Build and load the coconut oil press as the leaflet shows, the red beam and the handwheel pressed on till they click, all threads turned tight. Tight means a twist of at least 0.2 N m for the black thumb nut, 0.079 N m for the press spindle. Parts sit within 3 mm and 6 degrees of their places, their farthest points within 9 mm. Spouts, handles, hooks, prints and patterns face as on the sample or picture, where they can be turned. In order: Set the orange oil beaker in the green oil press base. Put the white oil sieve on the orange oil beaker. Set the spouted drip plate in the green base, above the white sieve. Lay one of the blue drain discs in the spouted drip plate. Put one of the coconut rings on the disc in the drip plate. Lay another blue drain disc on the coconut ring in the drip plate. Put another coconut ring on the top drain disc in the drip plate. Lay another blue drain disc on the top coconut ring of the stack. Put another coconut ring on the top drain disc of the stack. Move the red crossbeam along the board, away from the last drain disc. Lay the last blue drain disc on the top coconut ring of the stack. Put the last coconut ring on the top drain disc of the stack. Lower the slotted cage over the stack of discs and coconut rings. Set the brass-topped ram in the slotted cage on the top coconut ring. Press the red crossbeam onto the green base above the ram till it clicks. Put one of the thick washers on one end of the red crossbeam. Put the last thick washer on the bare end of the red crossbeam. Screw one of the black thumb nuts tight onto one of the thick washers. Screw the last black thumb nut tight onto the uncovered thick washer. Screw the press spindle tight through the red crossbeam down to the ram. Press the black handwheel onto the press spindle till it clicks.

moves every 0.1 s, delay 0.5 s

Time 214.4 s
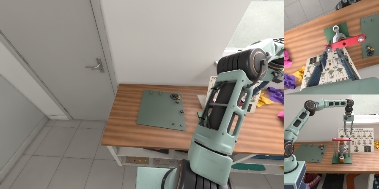C545 R649605363500600499400501508038e569536323

R450524513499463501500e471490497
R454528512500464501500e476494498
R455532511500464501500
R458535510500464500500
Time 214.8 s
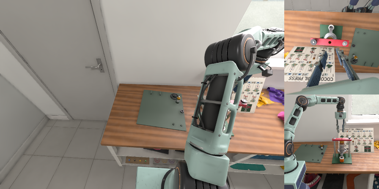C545 R628604370501600500407501463042e553526321

R461539509500463500500
R464543508500463501500
R469546507500464501500
R473550506500465500500
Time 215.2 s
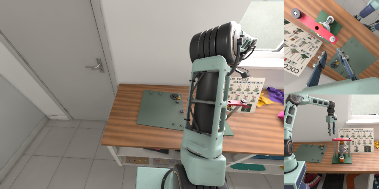C545 R607615376501600500440500420042e542523320

R478552505500466500500
R485549503500471500500
R491544502500480501500
R495534501501490501500
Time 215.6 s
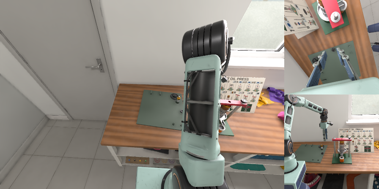C545 R591632380501600500491500400042e538524321

R498522500501496500500
R499512500
hold
hold
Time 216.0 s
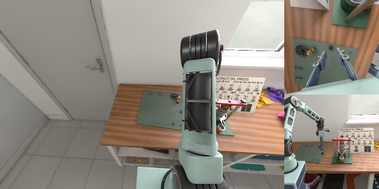C545 R582654382501600499537499407042e540531327

hold
hold
hold
hold
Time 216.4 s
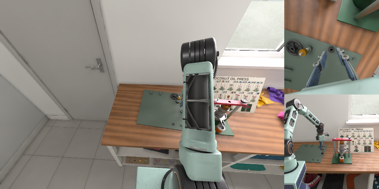C545 R581663382501600500543499410042e542534330

hold
R500506500
R500512499
R500517499
R500519500
R500516500
R500511500
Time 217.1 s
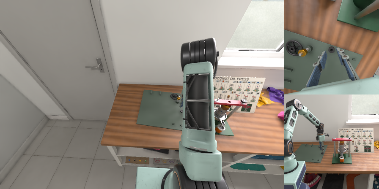C545 R581663382501600500542500409042e542535330

R500505500
hold
hold
R499500500500500500477
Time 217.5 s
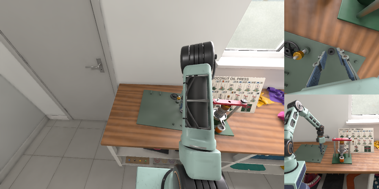C545 R581671382501600499542499409042e543539332

hold
R500500500
hold
hold
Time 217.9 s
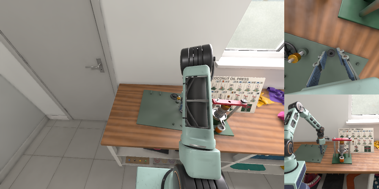C545 R581672382501600500542500409042e543539333

hold
hold
hold
R500493500
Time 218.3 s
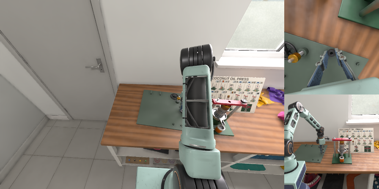C545 R581673382501600500542499409028e543539333

R500484500
R500473500500497500500
R501465500500493500500
R503463499500485500500
R505466498500477501500
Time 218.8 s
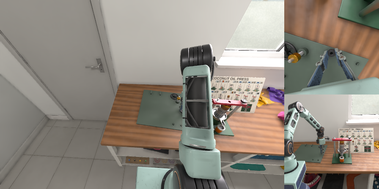C545 R581672381501600500542500409027e543539332

R507467497499470501500
R509466496499466500500
R510466495500465500500
R512467493500465500500e509484482
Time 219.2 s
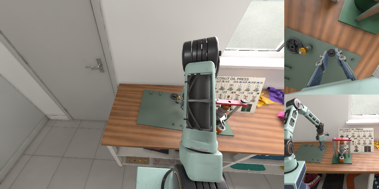C545 R582658381501600500553500415027e543531327

R515468492500465500500e509486482
R516469492500465500500
R518471491500465500500
R519471491499464500500
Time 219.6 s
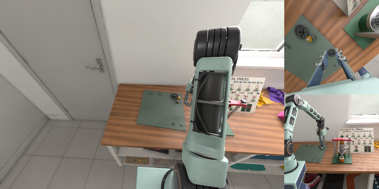C545 R585643380501600500586500450027e547522319

R521472490499464500500
R522474489500465500500
R523476488500465500500
R524477488500465500500
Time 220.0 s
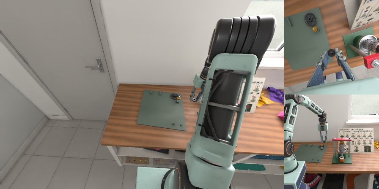C545 R592629376501600501600499500027e551516310

R524480489500467500500
R524483488500470500500
R523487488500477500500
R523490489500484500500
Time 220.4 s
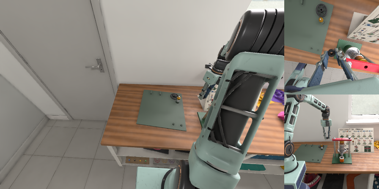C545 R602618371501600500586499551027e557513304

R518496492500491500500
R510502495
R504503498
R501501499
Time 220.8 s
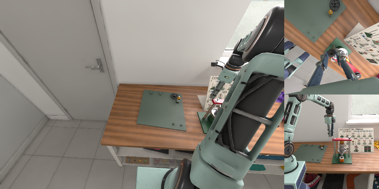C545 R612610366500600500557500582027e562512299

hold
hold
hold
hold
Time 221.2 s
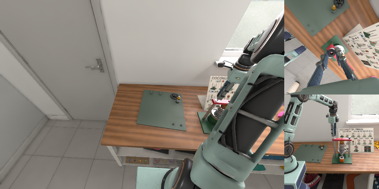C545 R617610364500600500550500587027e565512298

hold
R501501500
R501502500499500499500
R501504500
R500506500
R500508500
R500509500
R500508500
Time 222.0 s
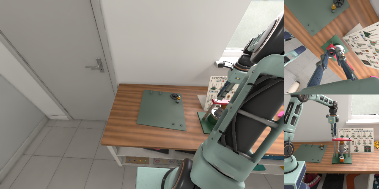C545 R618610363501600500550500586027e565513298

R500507500
hold
hold
hold
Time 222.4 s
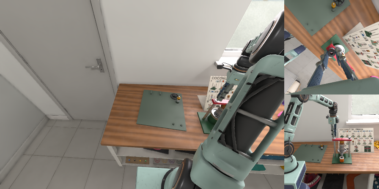C545 R618613363501600499550500587027e565513299

R499499500500524500500
R499500500500549500500
R499500500500558499500
R499500500501559499500
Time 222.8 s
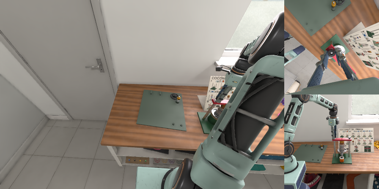C545 R618615363501600499550500587027e565514300

R499500500501560499500
R499500500500560499500
R499500500500559499500e486502510
R499500500500559499500
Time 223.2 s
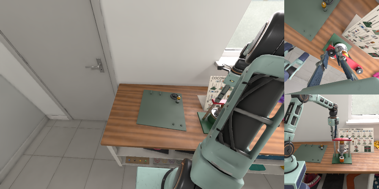C545 R618615363501600499583500555027e563514302

R499500500500560498500
R499500500500560498500
R499500500500559499500
R500500500500559499500
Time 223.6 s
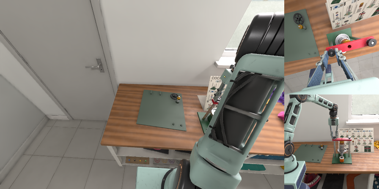C545 R617615363500600499595499470027e558515306

R500500500500559499500
R500500500500560499500
R500500500500559499500
R500499500500559499500e486509514
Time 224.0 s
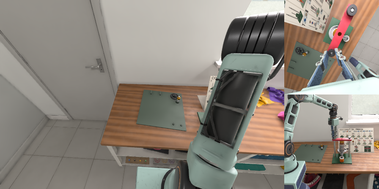C545 R617615363501600500536499407027e554516309

R500499500500559499500
R500499500500559499500
R500499499500560499500
R500499499500560499500
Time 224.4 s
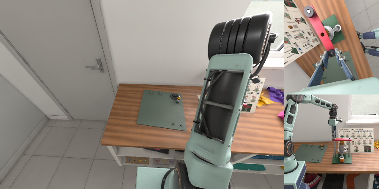C545 R617616364501600499451500413027e549519314

R500499499500559499500
R499499499500556499500
R499499499500535499500
R499499500499512499500
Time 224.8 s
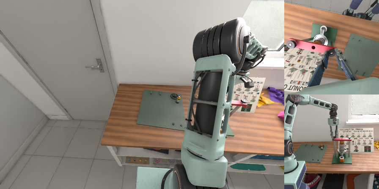C545 R617616364501600499401501483027e544523320

R499499500499502499500
hold
R499499499499496499510
R499499499499475499508
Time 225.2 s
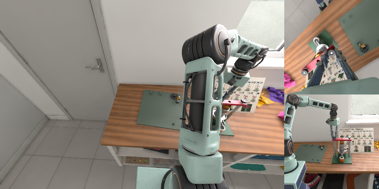C545 R617616364501600500421501561027e541527324

R499499499499452500500e505491492
R500499499500442500500
R501500500500441500500
R500500500500440500500
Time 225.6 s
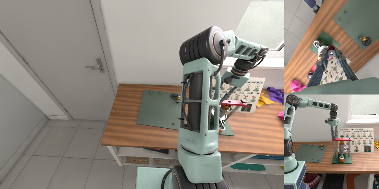C545 R617616364501600500424501565027e541527324

R500500500499440501500
R500500500499440501500
R500499500500441501500
R500499500500441500500
